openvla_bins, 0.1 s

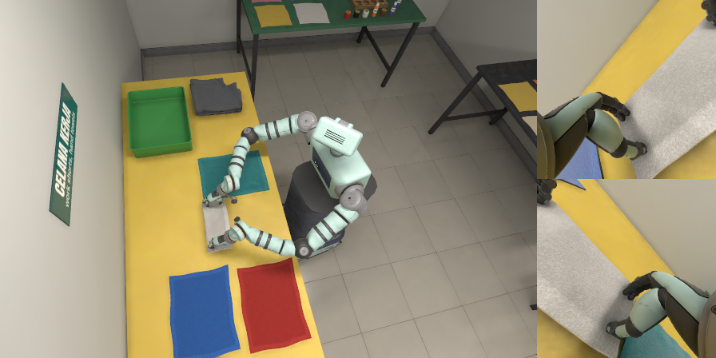R -282 130 1638, -9 49 87, -97 15 -18, 50, tips 12 8 104, 18 70 105, 3 71 105. L -237 317 1535, -9 49 87, 97 -14 19, 50, tips 12 -8 104, 18 -71 105, 3 -71 105. Base. Camera 1532, 9 -49 -87

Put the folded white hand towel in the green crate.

128 128 128 128 128 128 160 128 128 128 128 128 128 128 128 128 128 129 128 128 128 128 158 128 128 128 128 128 128 128 128 128 128 128 128
